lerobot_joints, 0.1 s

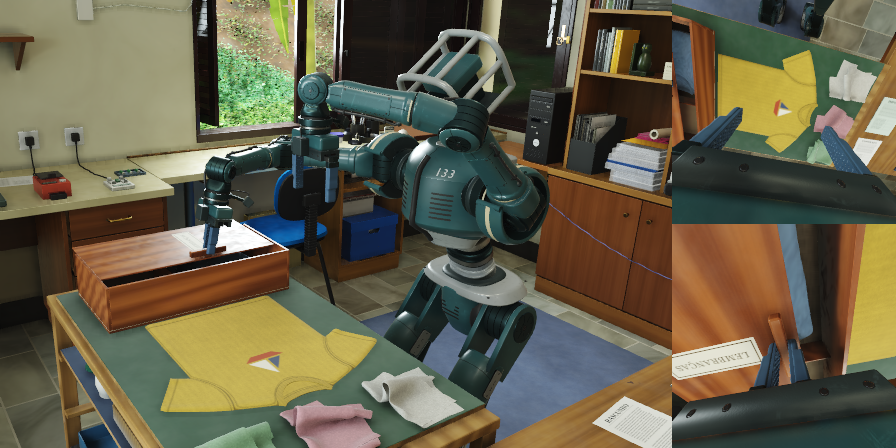R joints 88 58 -86 88 84 -83 31, 541 -348 137, 19 0 -98, 1 100 0, 14. L joints 133 8 -110 66 -47 97 -128, 473 28 380, 0 0 -100, 0 100 0, 110. Torso joints 345. Base. Camera 1235 1148 764, -56 -76 -32, -81 58 3
{"right_j1.pos": 88.3, "right_j2.pos": 57.9, "right_j3.pos": -85.7, "right_j4.pos": 88.0, "right_j5.pos": 83.6, "right_j6.pos": -83.2, "right_j7.pos": 30.5, "right_grip.pos": 12, "left_j1.pos": 132.9, "left_j2.pos": 8.0, "left_j3.pos": -110.4, "left_j4.pos": 65.5, "left_j5.pos": -46.5, "left_j6.pos": 97.3, "left_j7.pos": -127.5, "left_grip.pos": 100, "t1.pos": 345.5, "forward.pos": 0.0, "left.pos": 0.0, "turn_left.pos": 0.0}

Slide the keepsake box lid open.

{"right_j1.pos": 88.2, "right_j2.pos": 58.4, "right_j3.pos": -85.5, "right_j4.pos": 87.5, "right_j5.pos": 83.7, "right_j6.pos": -83.2, "right_j7.pos": 29.6, "right_grip.pos": 7, "left_j1.pos": 132.9, "left_j2.pos": 8.0, "left_j3.pos": -110.4, "left_j4.pos": 65.5, "left_j5.pos": -46.5, "left_j6.pos": 97.3, "left_j7.pos": -127.5, "left_grip.pos": 100, "t1.pos": 345.5, "forward.pos": 0.2, "left.pos": 0.0, "turn_left.pos": 0.0}
